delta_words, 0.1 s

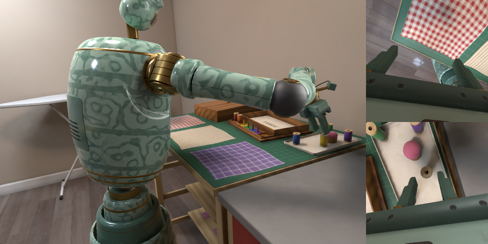R 473 310 881, 41 91 9, 25 -2 -97, 41. L -163 216 1408, 0 100 0, 59 0 -81, 110. Base. Camera 1164, -2 26 96, 100 8 0

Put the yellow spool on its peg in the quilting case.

R right 4 down 9 away 1 close 3 L right 0
